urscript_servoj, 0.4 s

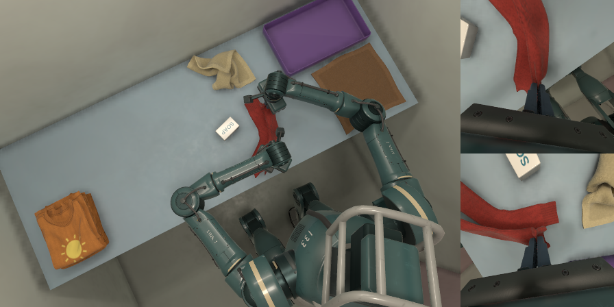R joints 72 17 -68 73 69 -100 -42, 541 -82 885, 0 0 -100, 100 4 0, 4. L joints 77 18 -85 111 78 -96 39, 353 11 881, 0 1 -100, -80 -60 -1, 4. Torso joints 360. Base. Camera 302 196 2061, 12 -6 -99, -44 -90 0
servoj([1.2595, 0.2924, -1.1933, 1.2705, 1.1989, -1.7433, -0.7246]) # right
rq_move(246) # right
servoj([1.3368, 0.3219, -1.4862, 1.9414, 1.3697, -1.6712, 0.6788]) # left
rq_move(246) # left
set_torso([0.360])
set_base([0.000, 0.000, 0.0000])

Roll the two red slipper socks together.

servoj([1.2242, 0.2080, -1.2217, 1.1522, 1.1527, -1.6629, -0.7544]) # right
servoj([1.2846, 0.3932, -1.5268, 1.9316, 1.3060, -1.6158, 0.6095]) # left
